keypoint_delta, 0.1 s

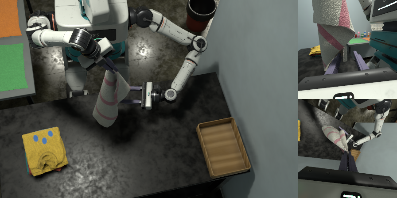R -39 1339 759, 43 90 9, 78 -42 46, 3. L -22 1722 831, -99 14 6, 4 -13 99, 51. Base. Camera 1882, 7 90 43, 100 -7 0

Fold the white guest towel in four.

R500500500503498502496502498 L494502497499503477500497522 B500500500
